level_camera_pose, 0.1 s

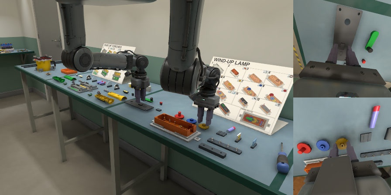R 256 410 840, 0 100 0, 71 0 -70, 30. L -32 400 1084, 0 100 0, 70 0 71, 28. Base. Camera 1245, 0 34 94, 100 0 0
R564602460500600500571500430030 L492600521500600500570500571028 B500500500

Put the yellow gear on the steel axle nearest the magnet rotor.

R564605460500600500571500430030
